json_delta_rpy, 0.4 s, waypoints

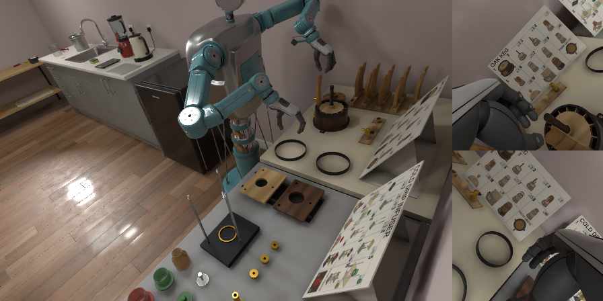R 412 -271 963, 0 0 -100, 100 0 0, 59, tips 15 10 124, 24 84 125, 6 84 125. L 440 119 1038, 1 1 -100, -97 25 0, 18, tips 15 -30 124, 24 -63 125, 6 -63 125. Base. Camera 745 -1104 1575, -51 62 -60, 85 49 -21

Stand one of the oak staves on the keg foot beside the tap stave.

{"right": {"position": {"x": 0.1, "y": 0.2, "z": -0.4}, "thumb": {"thumb_x": 0.2, "thumb_y": -0.4, "thumb_z": 0.0}, "index": {"index_x": 0.0, "index_y": 0.7, "index_z": 0.0}, "middle": {"middle_x": 0.0, "middle_y": 0.2, "middle_z": 0.0}}, "left": {"position": {"x": 109.6, "y": 94.2, "z": -10.2}, "rotation": {"roll": -0.1, "pitch": 1.7, "yaw": 2.9}, "thumb": {"thumb_x": -0.1, "thumb_y": -0.1, "thumb_z": 0.0}, "index": {"index_x": 0.0, "index_y": 0.1, "index_z": 0.0}, "middle": {"middle_x": 0.0, "middle_y": -0.7, "middle_z": 0.1}}, "base": {"forward": -0.1, "left": 0.1, "turn_left": 0.0}}
